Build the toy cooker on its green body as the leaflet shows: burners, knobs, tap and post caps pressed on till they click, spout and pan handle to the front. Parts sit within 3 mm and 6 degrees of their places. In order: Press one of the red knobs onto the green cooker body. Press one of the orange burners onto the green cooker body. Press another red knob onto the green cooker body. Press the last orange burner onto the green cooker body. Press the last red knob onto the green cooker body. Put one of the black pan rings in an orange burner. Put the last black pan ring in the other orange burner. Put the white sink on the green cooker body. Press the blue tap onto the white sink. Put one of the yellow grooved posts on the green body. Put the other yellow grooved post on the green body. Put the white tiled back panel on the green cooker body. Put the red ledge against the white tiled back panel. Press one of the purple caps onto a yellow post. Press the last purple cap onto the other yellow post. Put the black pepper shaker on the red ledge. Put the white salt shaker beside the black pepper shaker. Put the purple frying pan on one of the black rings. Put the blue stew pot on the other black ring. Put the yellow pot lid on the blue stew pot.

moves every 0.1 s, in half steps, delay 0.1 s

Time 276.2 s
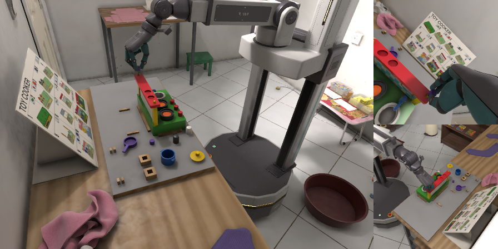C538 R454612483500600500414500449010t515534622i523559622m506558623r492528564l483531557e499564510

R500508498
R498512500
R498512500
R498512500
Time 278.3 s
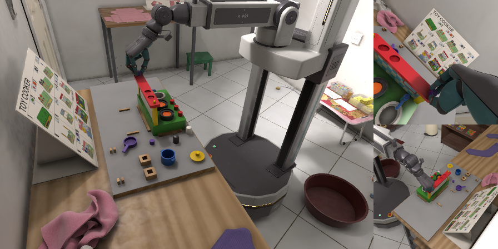C538 R454617483499600500414500449009t514534621i523558622m505558622r492528564l483531557e499568510

hold
R498508500t504523490i498488496m500490495
R500512500t504524490i498487496m500489495
Rt504524489
hold
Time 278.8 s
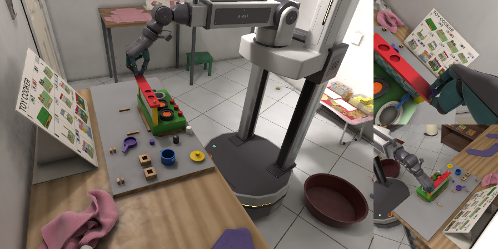C538 R454617483499600500414499449008t515534621i524558622m505558622r492528564l483531557e500569510

hold
R498512500t504526488i497487495m500488494
R498516500i497486495
Rt504526488
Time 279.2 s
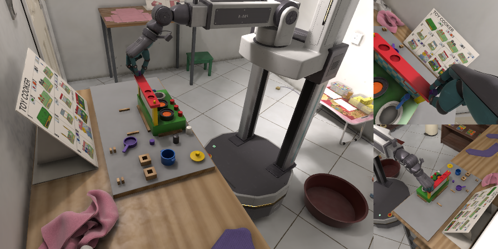C538 R454618483499600500414499449008t515535621i524558622m505558622r492528564l483531557e500569510

hold
hold
R498506498
R498500498
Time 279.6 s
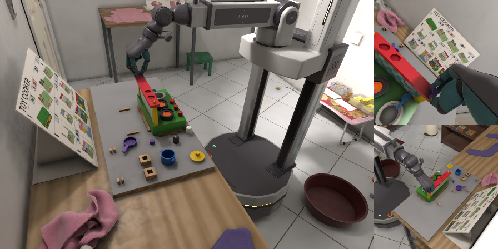C538 R454618483499600500414500449008t515535621i524558622m505558622r492528564l483531557e499569510

hold
R498502500
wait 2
Rt502513495i498492498m500493497r500500499
Rt499500500i500499500m500501500r500500499l500500499
R498502500500498500500t500499500i500501500r499500500l500500499
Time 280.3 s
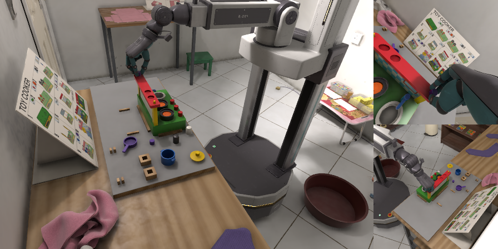C538 R454618483500600500414500449009t515535621i524559622m505559622r492528564l483531557e499569509

Rm500501500r499500500l500500501
Rt500500499i500501500m500501500r500500501l500500501
Ri500501500m500501500r501500500
Rt500496500i500506500m500505500r501500500
R498486498500498498500t500495501i500508500m501506500r500500504l500500506
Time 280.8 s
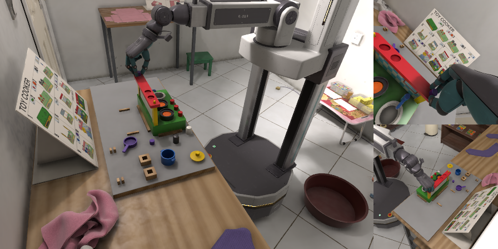C538 R454618483499600500414500448013t515532621i524560622m505561622r492528565l482531556e499569510

R500456492500494498500i499505500r499502509l500500509
R506436472500474500500t500499501l500501510
R515434440500442500500r499501505l500501505
R521446414500416500500t501497500i500503500m500504500r500501503l500501504
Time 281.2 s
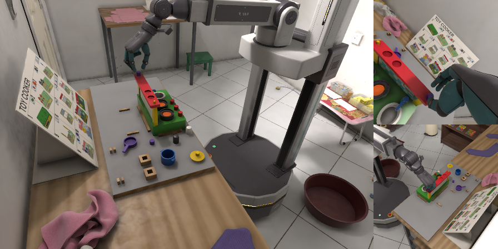C538 R455610480500600500419500442024t514528622i524567623m506566622r492530573l482531565e498562509

R523462404498406498500r500501503
R525478404498404498500t500497500r500501503
R523486404498404498500l500501502
R525492398498416498500
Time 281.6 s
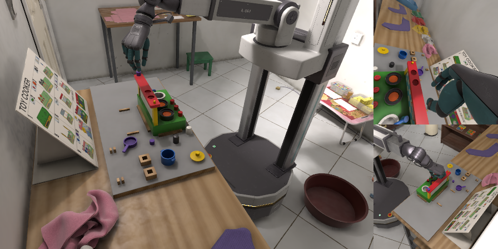C538 R460601462499600501470501405030t515525622i524570623m506570622r492531577l482532568e488555499

R529498388498434498500l500500502
R531512382498450498500
R531530382498460498500
R529558394498462498500
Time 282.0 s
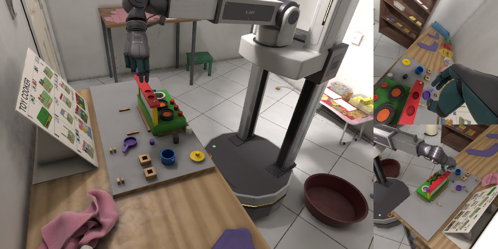C538 R467601440499600501520501402030t515525622i524570623m506570622r492531578l482532570e479554479

R523588414498460498500
R517592442498448498500
R508568470498428500500
R502542490498414500500
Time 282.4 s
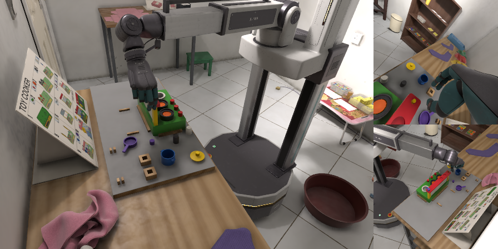C538 R473616421500600500550500413030t515525622i524570623m506570623r492531578l482532570e475567459

R500526496500410500500
R498546498500430498500
R498588498500462498500
R500606500
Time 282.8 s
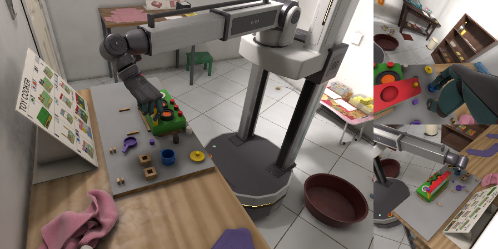C538 R473625420500600499589499455030t515525622i524570623m506570622r492531578l482532570e466575445

R500592500
R500558502
R500526502
hold
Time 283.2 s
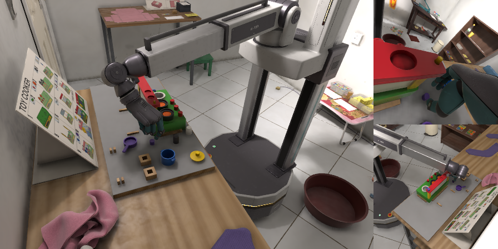C538 R473644420501600499592499460030t515525622i524570623m506570622r492531578l482532570e465591443

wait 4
R498498502
hold
hold
hold
R498514502
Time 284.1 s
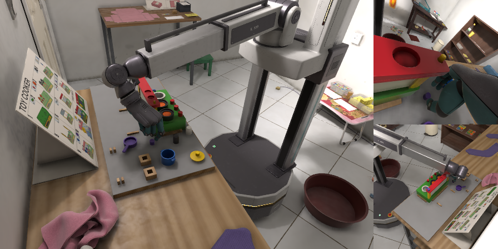C538 R473644420501600499592499460030t515525622i524570623m506570623r492531578l482532570e465592444

R496528502500500502500t500502500m500499500
R496532502t500505500i500497500m500496500
R498526502
R500514502t500504500i500497500m500496500
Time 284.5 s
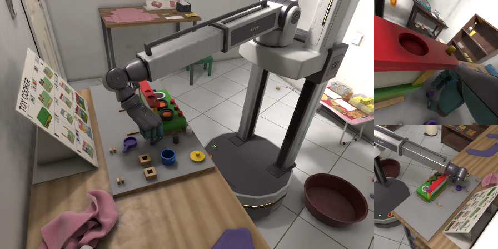C538 R473649420500600500592500460027t515527622i524569623m506569623r492531578l482532570e465595444

Rt500504500i500497500m500496500
Rt500504500i500497500m500496500
R498500500t500504500i500497500m500496500
Rt500504500i500497500m500496500
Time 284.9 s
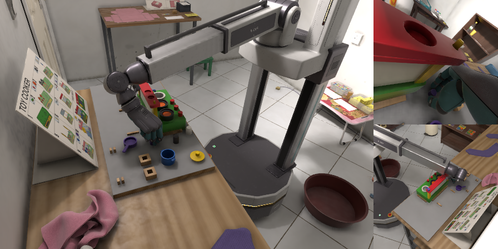C538 R473651420500600499592500460017t515532622i524565623m506564623r492531578l482532570e465597444

Rt500504500i500497500m500496500
Rt500499500i500497500m500501500
Ri500496500
Rt500502499i500501500m500499499
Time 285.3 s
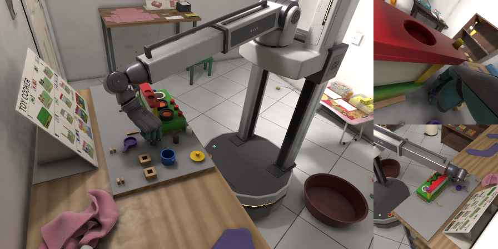C538 R473651420500600499592500460013t515534622i524562623m506562623r492531578l482532570e465597444

Rt501510497i499498500m500495499r500500498l501500499
Rt501511497m500494499r500499496l501499496
Ri499496499l502499496
Rt501510497i499494499m500494498r500499496l502499496
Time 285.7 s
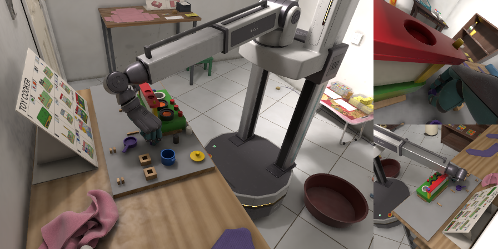C538 R473651420500600499592500460011t516536622i523562623m506561623r492531576l482531568e465597444

Rt501512496m500493497r500499496l502500496
Rr500499496l501499496
Rt501513495m500493497r500499496l501499496
Ri499494499r500499496l500499496
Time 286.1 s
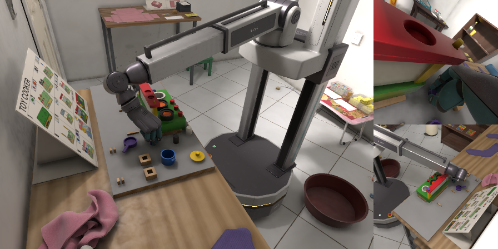C538 R473651420500600499592500460010t516535622i523561623m506561623r492530572l484531563e465597444

R500496502t501514495m499492497r500499496
R500472502r500499496
R498442500r500499496l500501499
R498410500t501515494i499494498m500492496r500500496
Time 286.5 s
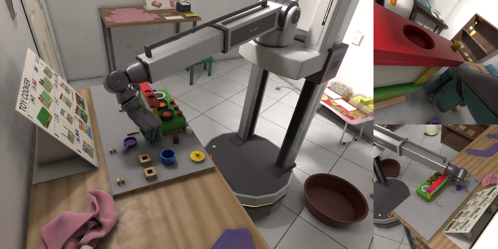C538 R473649420500600499592500460010t516536622i523561623m506560623r492528568l483530559e465595444

R500394502502504500500i499493498l500501499
R500398502500518500500t501517493i499492498m500491496r500500497
R500418504500538498500r500500497
R498450504500562498500
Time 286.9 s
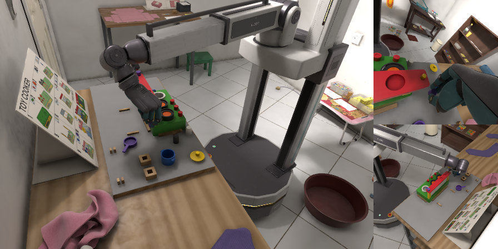C538 R473629420499600500589500455010t516536622i523561622m506560623r492528565l483531557e466578445

R498470504500578500500r500501498
R500456508500578500500
R502432520500568500500
R506436548498550500500
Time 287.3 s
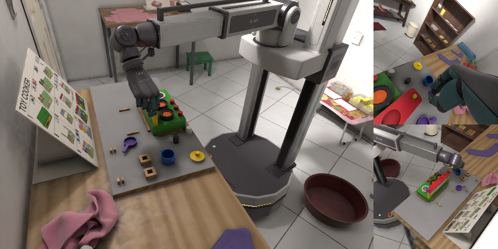C538 R473619421500600501557500418010t516536622i523561623m506560623r492529564l483531557e474569457

R511460570498534500500
R509496560500530500500
R504522534500532500500
R500522514500522500500
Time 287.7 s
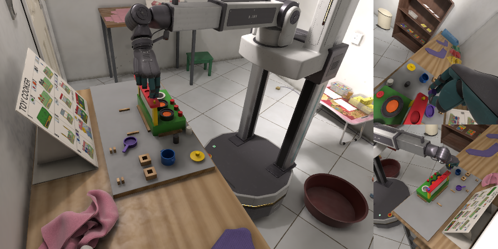C538 R475610432500600500529500404010t516536622i523561623m506560623r492529564l483531557e484562472

hold
R498502500t500516494
hold
hold
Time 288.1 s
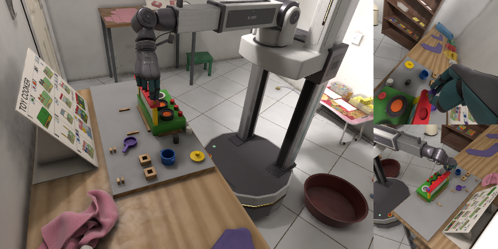C538 R475613434500600500520500402010t516536622i523561623m506560623r492529564l483531557e486564475

hold
R500502500
R500508500
R500512500
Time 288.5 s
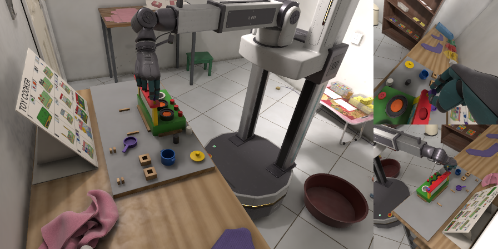C538 R475613434500600500520500402010t515536622i523561623m506560623r492529564l483531557e486564475

R498512500
R498510500
R498510500
R498508500
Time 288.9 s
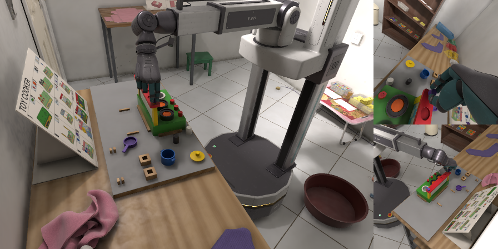C538 R475615434500600500520500402010t515536622i523561623m506560623r492529564l483531557e486566474

hold
hold
R500504502
R500510502t501523489i498488497m500486493
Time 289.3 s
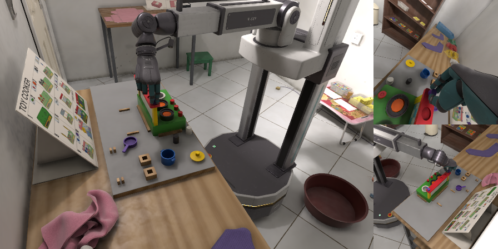C538 R475616434500600500520500402010t515536622i523561623m506560623r492529564l483531557e486567474

R500512502t502526487i498486496m499484492
R498512500
R498512500t502527487i498488496
Rm501487493
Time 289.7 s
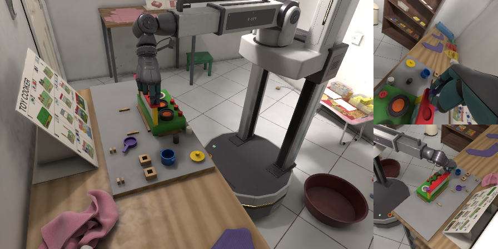C538 R475617434500600499520500402008t515536621i524560622m504558622r492529564l483531557e487568475

Ri498487496
hold
Ri497485495m500485493
R498512500t503527486m500484492
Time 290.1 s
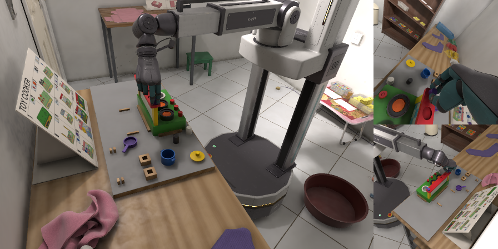C538 R475617434500600499520499402008t515537621i525561622m505559622r492529564l483531557e487568475

R498514500
Ri497484495
hold
Rt502528486
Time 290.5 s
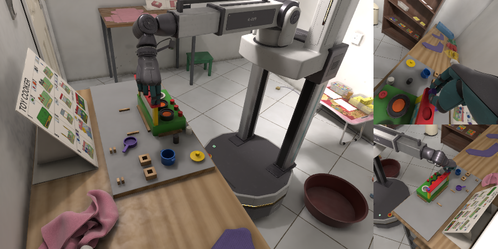C538 R475617434500600499520499402008t516537621i525560622m508559622r492529564l483531557e487568475

hold
hold
R496504500
R496498500
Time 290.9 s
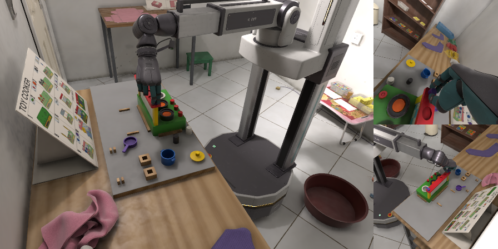C538 R476617434500600499520499402008t516536621i525560622m508559622r492529564l483531557e487568475

R496498500
hold
hold
Rt502522490i497489496m497488494
Rt501508497i499496499m499496498r500500499
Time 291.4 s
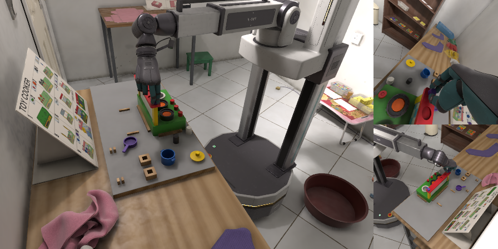C538 R475617434500600500520500402008t516536621i525560622m508559622r492529564l483531557e486568475

R498500500500502500500t500499500i500501500m501500500r500501500
Rm501501500r499500500
Rt500499500m501501500r500500499
Ri500501500r500500499
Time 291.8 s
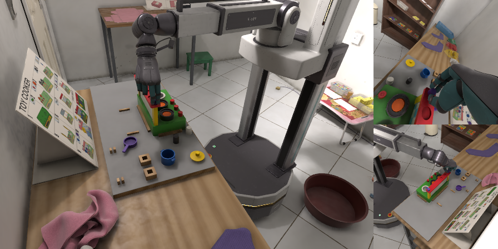C538 R475617434500600500519500402013t516534622i525562623m508561622r492529564l483531557e487568475

Rt500498500i500502501m501503500
R500488500t499494500i499506501m500507500r500500503l500500503
R500462500t499494500m499507500r499501507l500500505
R516460492500510500500t499497500i499502500m498503500r499500505l500501510
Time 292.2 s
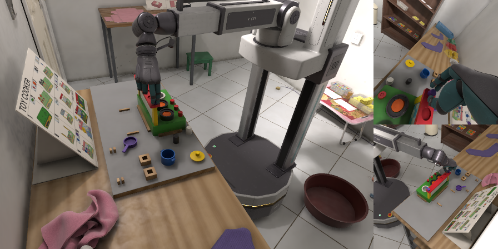C538 R475615434500600500519500402021t515530622i525566623m508566622r493529566l483531558e487567475

R542492474500528500500m499499500r499500506l500500505
R562536463500542500500t500498500i499501499m499501500r500500505
R564572463500544500500t500495500i499504499m499504500r500501503l500501502
R556594467500538500500i500504500r500502504l500502506
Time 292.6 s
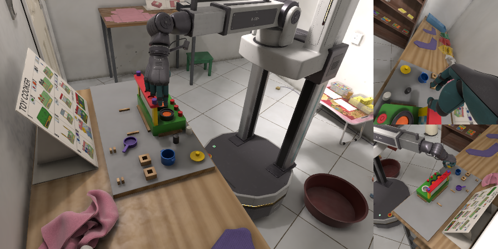C538 R485616428500600500497500400026t515527622i524568623m507568622r492529574l482531564e498566472

R546606472500530500500
R532600480498522502500
R516582490498512502500
R506556498500506500500l500500501
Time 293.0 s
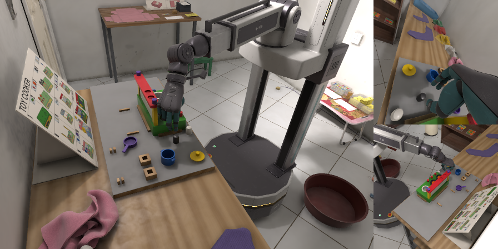C538 R494639423500600500477500403033t515524622i524571623m506572622r492531578l482533570e514586469

R500526500
hold
hold
R500518502
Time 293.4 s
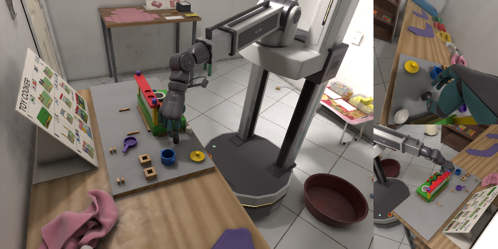C538 R494642423500600500476500403033t515523622i524571623m506572622r492531578l482532570e515589468

R498534500t500502500i500497500
R498536500t500505500i500494500m500496500
R498528500i500494500
Rt500504500i500493499m500496500
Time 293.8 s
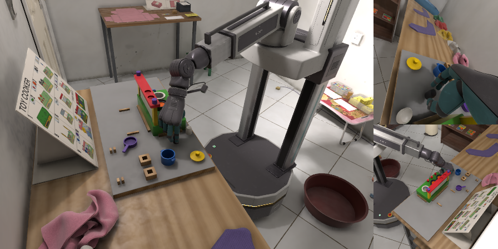C538 R494648423500600500476500403027t515526622i524567623m506569622r492531578l482532570e515593468

Rt500504500i500493499m500496500
R498500502t500504500m500496500
Rt500504500m500496500
Rt500499500i499503500m500496500
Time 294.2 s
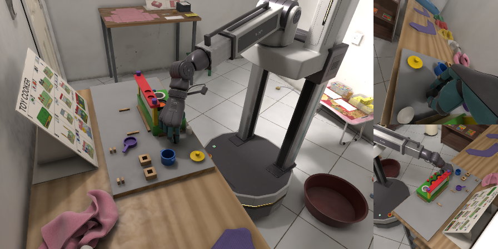C538 R494649423500600500476500403018t515530622i524562623m506564622r492531578l482532570e515594468

Rm500496501
Rm500498500
Rt501508498i500497500m500499499
Rt501512497i500495499m500498498r500499496l501499496
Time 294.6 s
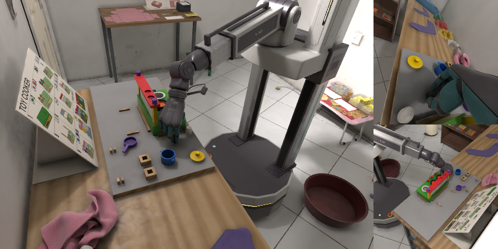C538 R494649423500600500476500403019t515529622i523564623m506561623r492531578l482532570e515594468

Rt501509498i500496500
Rt501509498i499495499m500495498r500499496l502499496
Rt501510497i499494499m500494498r500499496l502500496
Rr500499496l501500496
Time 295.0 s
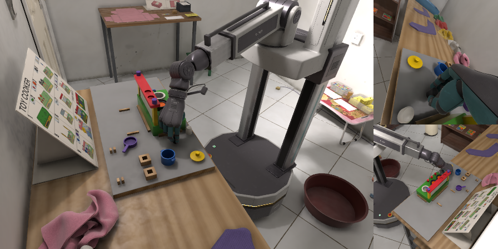C538 R494649423500600500476500403015t515532622i524563623m506562622r492530574l483531566e515594468

Rt501511497i499493499m500494498r500499496l501499496
Rr500499496l500499496
Rr500499496l500500496
Rt501512496i499495499r500499496
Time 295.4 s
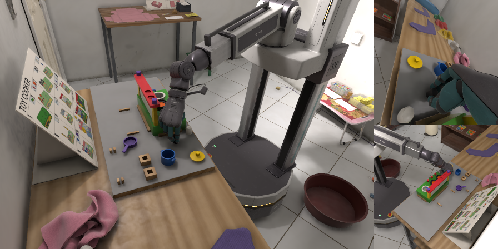C538 R494649423500600500476500403015t515532622i524562623m506561622r492529569l483530560e515594468

R498496500r500499496l500500498
R498474500
R498448500r500500497
R498416502
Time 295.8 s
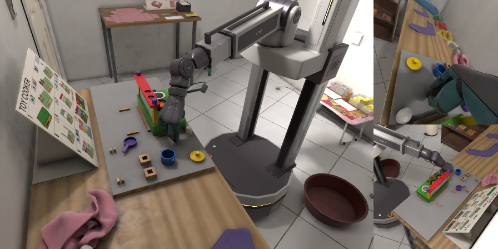C538 R494646423500600500476500403015t515532622i524562623m506561622r492528566l483531557e515593468

R494396506
R486386516t502513495i499494498r500501498
R476390526t502515494i499493498m500493497
R460400542t502516494i498491498m500492497
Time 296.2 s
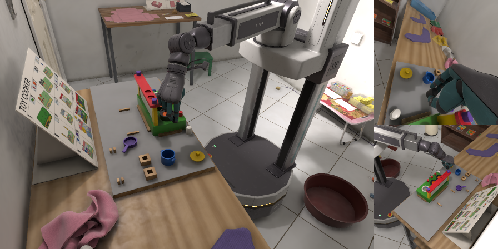C538 R493624425500600500476500403014t515532622i524562623m506561622r492528564l483531557e514576470

R445414557500502500500
R433438573
R425464581
R421490585500502500500
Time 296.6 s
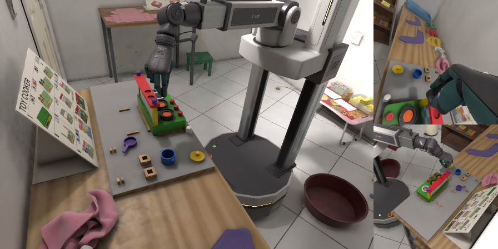C538 R481608438499600500475500403014t515532622i524562623m507561623r493529564l483531557e506561479

R425508581
R445528557
R468542532
R486532512
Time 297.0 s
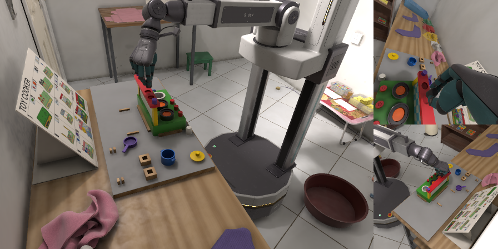C538 R468611451500600499475499403014t515532622i524562623m507561623r493529564l483531557e494562491

R496512504t501511497i499494499m499495498
hold
hold
Rt501512496i499495499
